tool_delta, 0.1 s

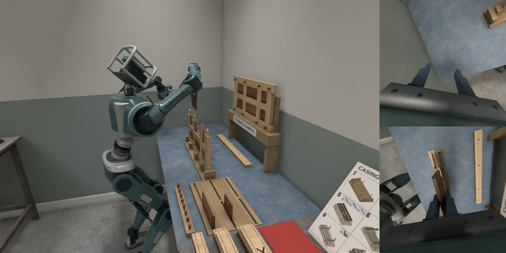R 20 312 1453, -1 100 -1, 98 1 21, 15. L -197 401 1772, 30 91 28, -41 39 -82, 59. Base. Camera 692, -1 33 94, 100 3 0

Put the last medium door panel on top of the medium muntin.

R508499506500500500485 L500500499 B500500500
